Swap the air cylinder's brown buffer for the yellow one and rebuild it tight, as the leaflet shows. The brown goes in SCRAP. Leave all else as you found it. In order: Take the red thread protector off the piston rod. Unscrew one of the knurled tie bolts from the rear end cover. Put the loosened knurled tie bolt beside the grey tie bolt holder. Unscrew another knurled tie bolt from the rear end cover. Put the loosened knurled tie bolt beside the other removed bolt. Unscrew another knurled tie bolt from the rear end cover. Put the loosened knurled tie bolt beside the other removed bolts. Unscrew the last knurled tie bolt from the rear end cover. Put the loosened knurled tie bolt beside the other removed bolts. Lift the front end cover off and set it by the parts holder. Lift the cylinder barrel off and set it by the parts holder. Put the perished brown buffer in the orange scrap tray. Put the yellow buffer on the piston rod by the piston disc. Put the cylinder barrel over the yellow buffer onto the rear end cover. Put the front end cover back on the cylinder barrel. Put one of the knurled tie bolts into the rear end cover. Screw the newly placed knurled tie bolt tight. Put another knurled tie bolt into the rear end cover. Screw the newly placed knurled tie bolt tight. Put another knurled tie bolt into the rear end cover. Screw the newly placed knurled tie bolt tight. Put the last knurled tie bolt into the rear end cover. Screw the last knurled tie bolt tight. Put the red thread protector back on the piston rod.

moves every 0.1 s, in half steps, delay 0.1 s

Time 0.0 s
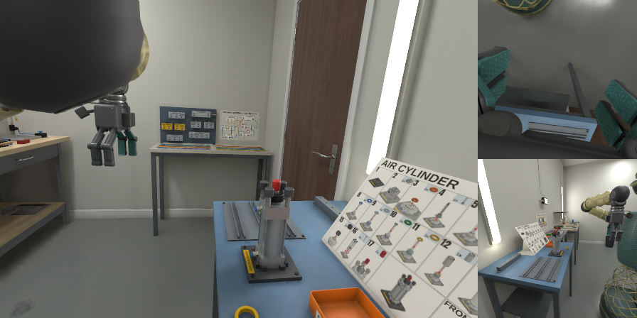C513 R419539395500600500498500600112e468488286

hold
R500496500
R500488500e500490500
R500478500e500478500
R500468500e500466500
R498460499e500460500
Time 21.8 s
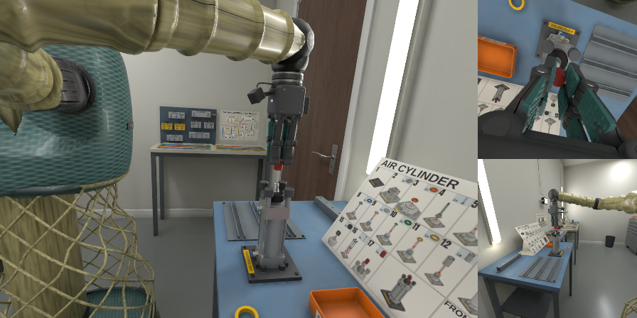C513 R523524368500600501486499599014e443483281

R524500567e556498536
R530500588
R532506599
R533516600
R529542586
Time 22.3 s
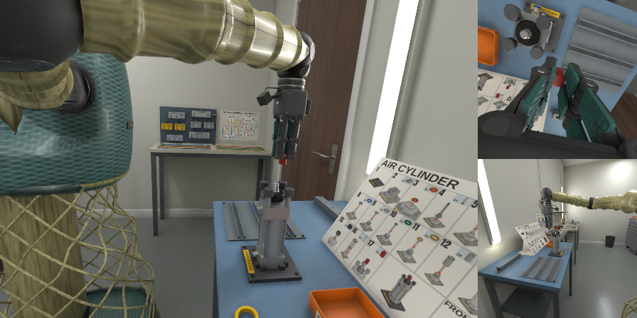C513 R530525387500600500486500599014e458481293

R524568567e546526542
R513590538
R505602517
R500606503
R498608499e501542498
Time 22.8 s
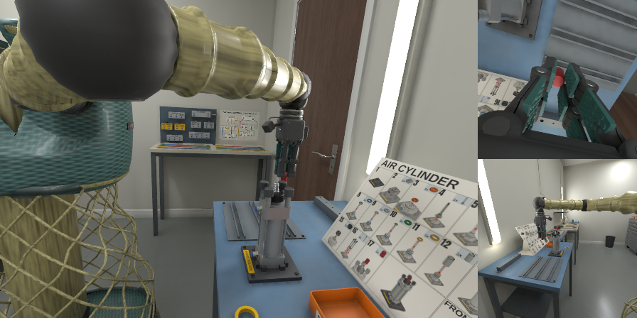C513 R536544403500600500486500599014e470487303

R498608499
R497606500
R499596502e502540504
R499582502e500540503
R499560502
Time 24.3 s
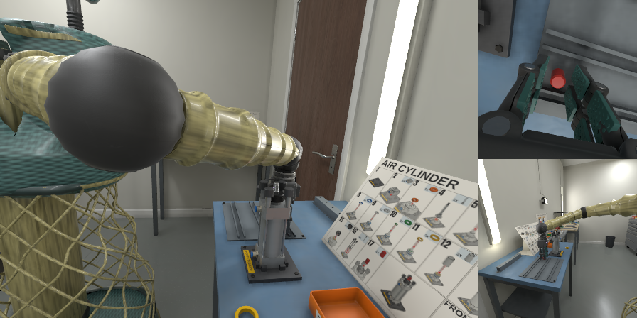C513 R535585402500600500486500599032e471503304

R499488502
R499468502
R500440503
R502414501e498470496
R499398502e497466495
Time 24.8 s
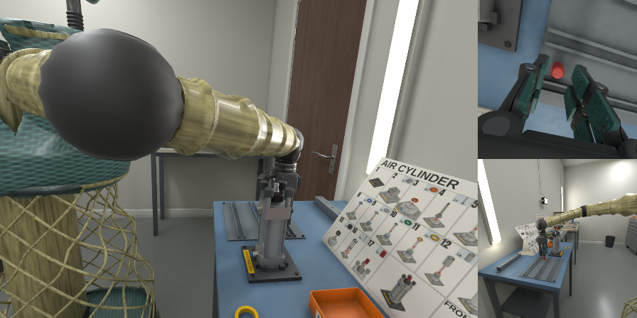C513 R536573402501600500486500599032e470498303

R499392502e497462495
R500390500e497460498
R500390500499500502500e498460499
R500390500499504502500e498458499
R500392497499510502500e500462503
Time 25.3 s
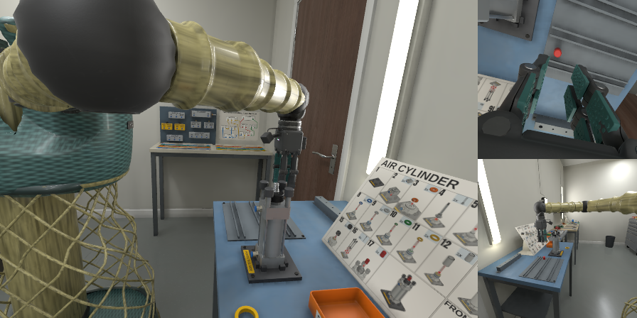C513 R535546402501600500486500599032e469489302

R499406492499532502500
R497440485500562500500
R496470476500584500500
R495490473499590502500e484494485
R496498476499590502500e487504487
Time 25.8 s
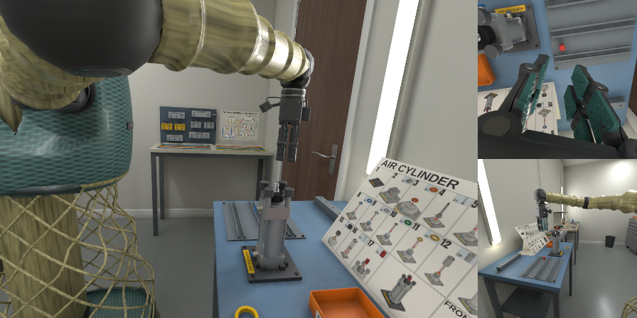C513 R534528397500600500544500590032e466481300

R497500478500592500500
R496500476500592500500
R493498477500590500500
R493500477500588500500e481502482
R496500476500590500500e482506484
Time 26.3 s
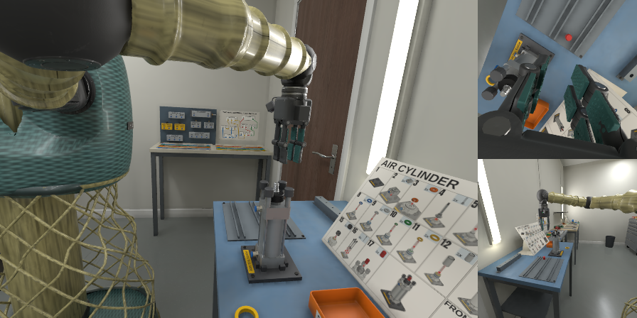C513 R533528391500600500595500532032e463480296

R496500476499590502500
R494500475499590502500
R494500475500592500500
R496498476500590500500e483500486
R496498476500590500503e483504486
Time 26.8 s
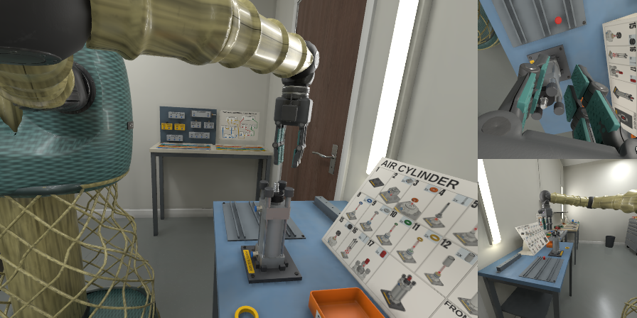C513 R532528384500600500586500449032e457480292

R496500476500590500500e481502485
R495498478500592500500e481502485
R495498478499590502500
R494500475499590502500
R494500475498590499500
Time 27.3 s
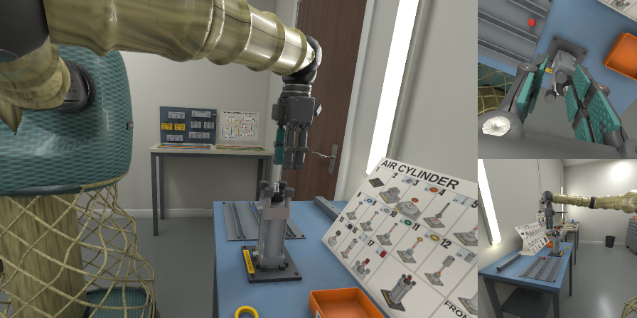C513 R531528377500600501517501402035e453481288

R496498476498590499500
R496498476500590500500e483508486
R496500476500590500500
R496500476500590500500
R493498477499590502500
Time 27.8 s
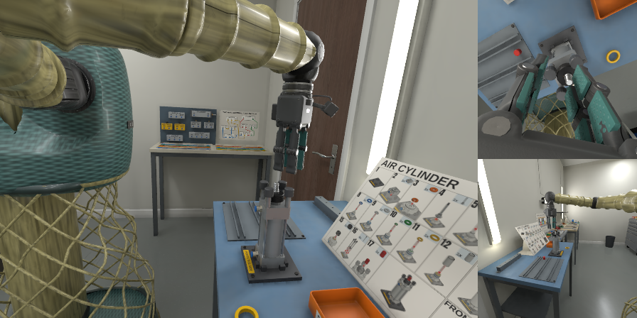C513 R530529370500600500437501422035e447481284

R493498477499590502500
R496498476500590500500e481508488
R496500476500590500500
R496500476500590500500
R496498476500588500500
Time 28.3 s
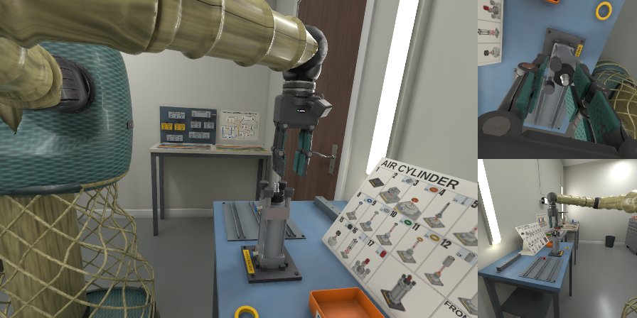C513 R528529363500600501400500497035e442482281

R494508482499574502500
R496522489497550500500
R499526494498526499500
R500518500500510500500
R499510502
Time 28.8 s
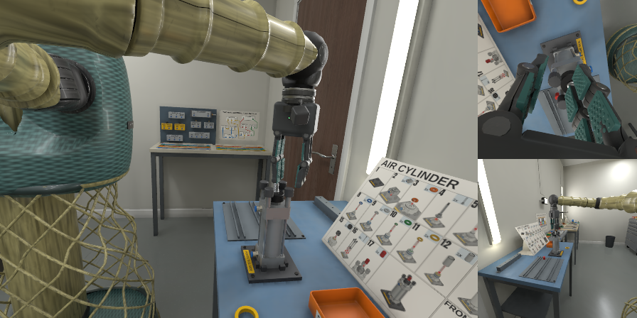C513 R528533359500600500411500546035e439482279

R499506502
hold
R499500502
hold
hold
R499508502500500500491
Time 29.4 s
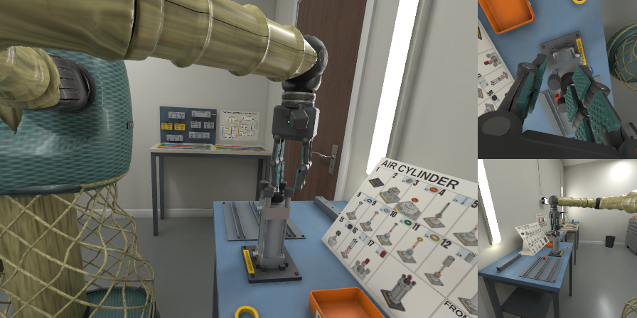C513 R528534359500600500411500546035e439482279

R500518500
R500522500500498500500
R499520502
R499514502
R500508503500500500486
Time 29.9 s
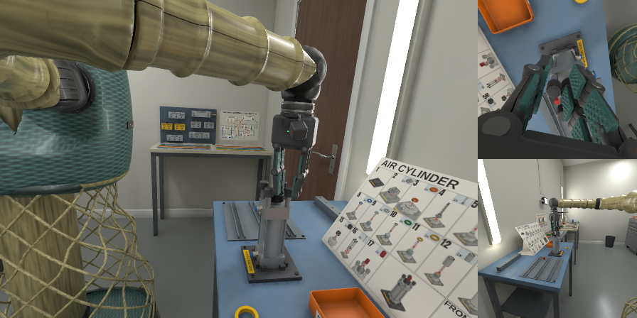C513 R528539359500600500411500545026e439483279

hold
hold
hold
R502502501500494500500
R506502499500460500490e503506502
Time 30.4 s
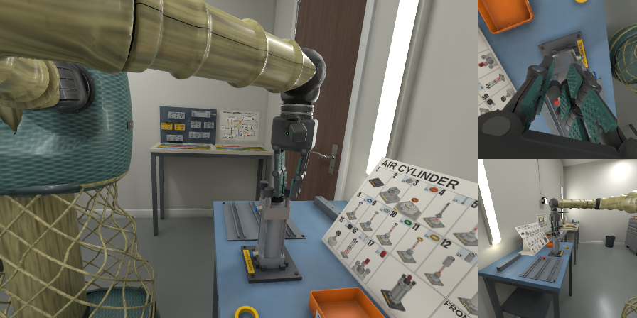C513 R528540359500600500410500544019e439483279

R511502499500422500500
R514502501500404500500
R515502504500400500500
R513502506500400500500e512502507
R513502510500398500500e513506506
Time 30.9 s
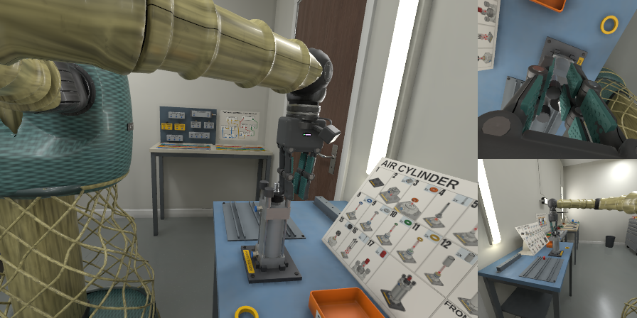C513 R531540359500600500404500471019e441483280

R511502511500396500500e514504508
R509502515500398500500e514500508
R508502516500398500500e512504507
R504502518500396500500e511500506
R501502518500398500500
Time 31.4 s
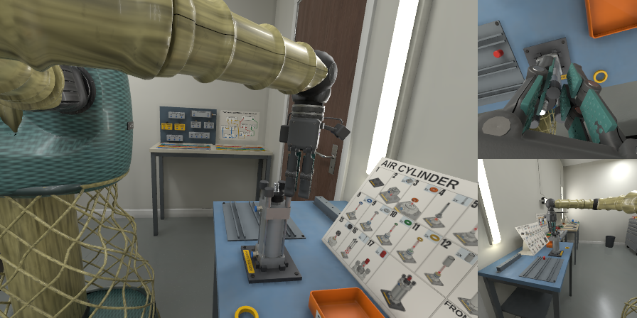C513 R534539362500600500470500405019e444484282

R498502519500396500500
R495502519500394500500
R492502517500402500500
R493502512502430501500e503504502
R495502506502462501510e502506501
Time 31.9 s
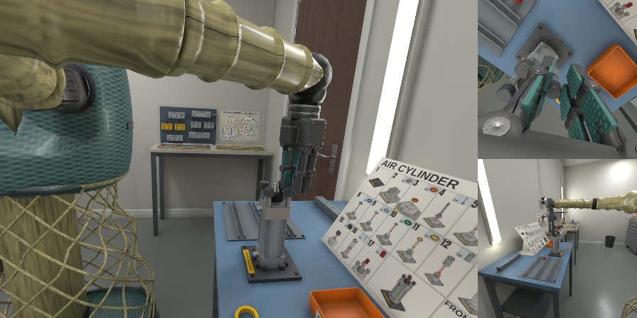C513 R533539366500600499558500419019e447483284

R498502503502484501506e500504500
hold
hold
R500496500500510500500
R504498495500550500500
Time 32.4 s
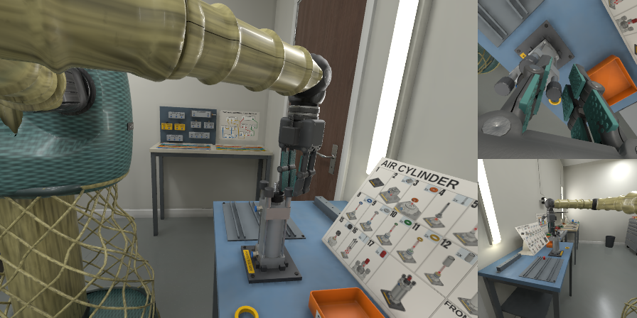C513 R533540366499600500566500425025e447484284

R506500489500588500500
R506500487498604499500e494502495
R502498484498606499500e492508494
R498498486500604500500
R496500486500604500500
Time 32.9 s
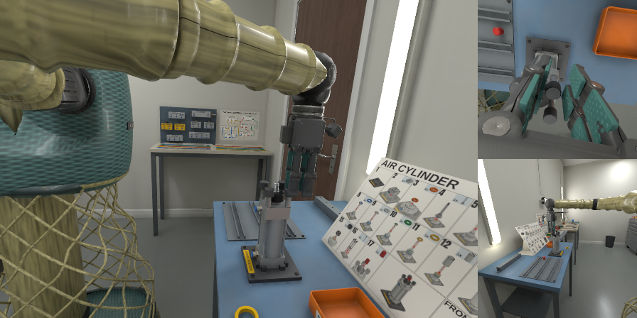C513 R534540363500600500487500401025e446484283

R491498488500602500500
R490498490500602500500
R489498491500602500500e488502493
R487500494500602500500e488504493
R485500496499602502500e488502493
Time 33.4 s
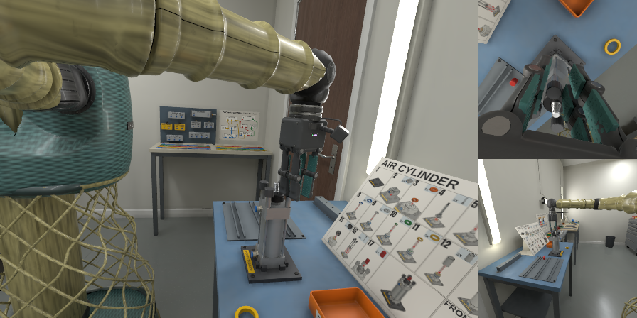C513 R532540359500600501411500455025e442484281

R484498498499600502500e489500494
R483498502498600499500e491502495
R486498504498584499500e492504494
R492500504500554500500e497502498
R496500502502528501486
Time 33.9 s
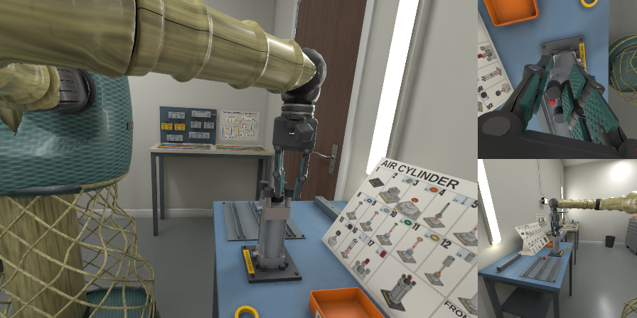C513 R528539359501600500408501538025e439485279

R498500503
hold
hold
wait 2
R506498499500458500500
R511498499500418500500
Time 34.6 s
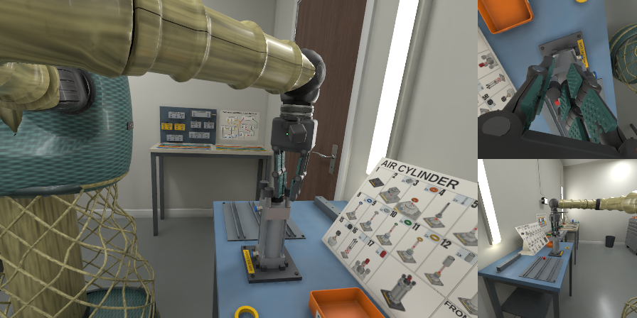C513 R528540359500600500411500545019e439485279

R514498501500404500500
R515498504500402500500
R515498507500402500500e512502507
R513498510500400500500e514504508
R511498511500398500500e514502508
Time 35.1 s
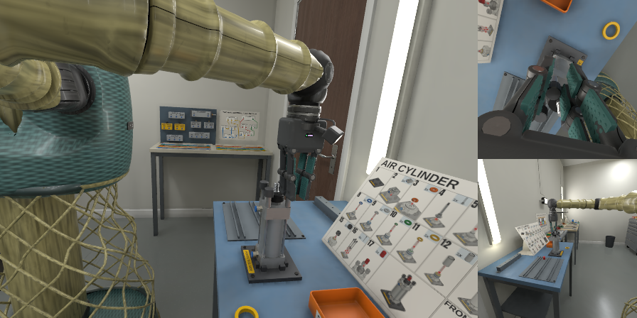C513 R531540359500600500408500462019e441484281

R509498515500398500500e515498510
R508498516500396500500e515498510
R505498517500398500500e511500506
R502498517500398500500e509502505
R498498519500396500500e508504503
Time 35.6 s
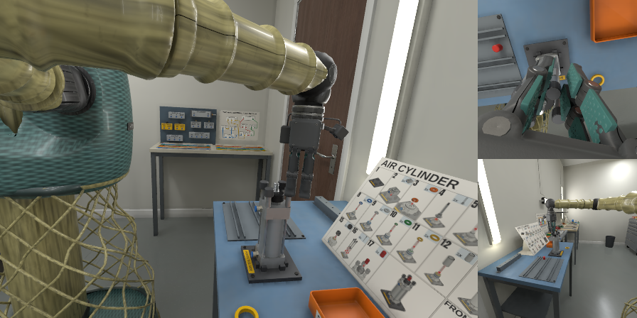C513 R534540362500600500479500402019e445484283

R495498519500394500500
R492498517502404501500
R494498511502432501500
R495498506502464501510
R498498503502486501506
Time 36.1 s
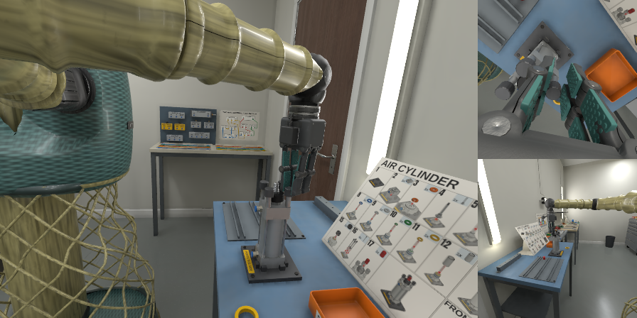C513 R533540366500600500562500422019e447484284

hold
R499498502500500500500
R500500500500510500500
R504500495500550500500
R507500488500588500500
